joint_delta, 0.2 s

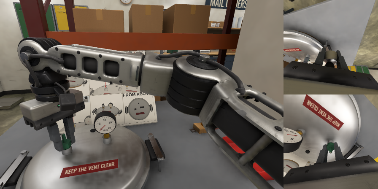R joints 108 -6 -89 61 -74 98 -156, 454 84 102, 0 0 -100, -70 72 0, 21. L joints -24 97 52 133 -76 78 -158, 361 265 120, 44 -24 -87, 48 88 0, 33. Torso joints 240. Base. Head -15 21. Camera 130 -25 333, 90 -25 -35, -27 -96 0

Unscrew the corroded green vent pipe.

R502499501497501502499513 L500500500500500500500467 B500500500
